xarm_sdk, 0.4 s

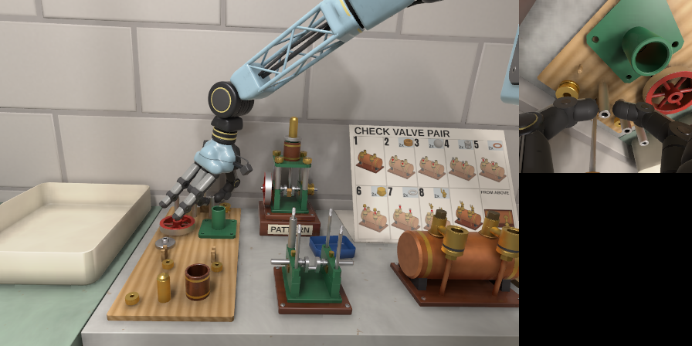R 632 667 53, 4 22 -98, -91 40 5, 17, tips 0 -21 158, 30 124 157, 0 19 160, -30 122 160. Base. Camera -63 310 376, 91 29 -29, 32 -95 4
arm.set_servo_cartesian([632.1, 666.6, 53.3, 177.0, 12.3, -114.3])
arm.set_gripper_position(94)
arm.move_thumb(0.0, -21.3, 157.8)
arm.move_index(30.3, 124.3, 157.3)
arm.move_middle(0.0, 18.8, 160.1)
arm.move_ring(-30.3, 121.9, 159.6)
base.move(0.0, 0.0, 0.0)

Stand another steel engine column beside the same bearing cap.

arm.set_servo_cartesian([632.2, 666.5, 50.5, 177.0, 12.4, -114.3])
arm.set_gripper_position(0)
arm.move_thumb(0.0, -17.5, 157.6)
arm.move_index(30.3, 123.6, 157.7)
arm.move_middle(0.0, 11.9, 160.1)
arm.move_ring(-30.3, 124.2, 157.3)
base.move(0.1, 0.0, 0.0)
